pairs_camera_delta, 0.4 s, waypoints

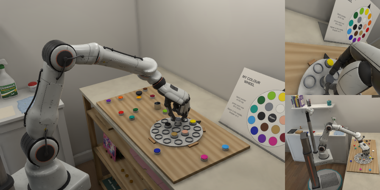R 172 107 1436, 7 90 44, 98 2 -20, 12, tips 21 44 176, 22 90 178, 9 64 89, -14 60 80, -31 59 73. Base. Camera 805, -7 -90 -44

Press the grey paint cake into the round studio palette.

position x=-1 y=+0 z=+0 grip=-12 thumb thumb_x=+1 thumb_y=+9 thumb_z=-2 index index_x=+1 index_y=-8 index_z=-2 middle middle_x=+0 middle_y=+0 middle_z=+0 ring ring_x=-1 ring_y=+0 ring_z=+0 little little_x=+1 little_y=+0 little_z=+0 | base forward=+0 left=+0 turn_left=+0.0
